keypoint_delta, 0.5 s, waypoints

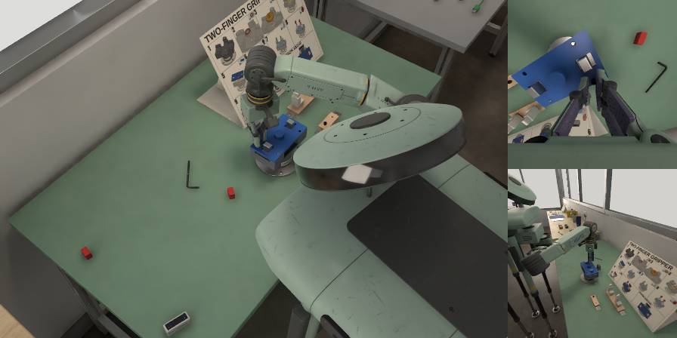R 15 1050 891, 0 100 0, -91 0 -41, 11. Base. Camera 1173, 0 80 60, 100 0 0

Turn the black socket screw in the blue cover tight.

R499500498495501473506501527 B500500500
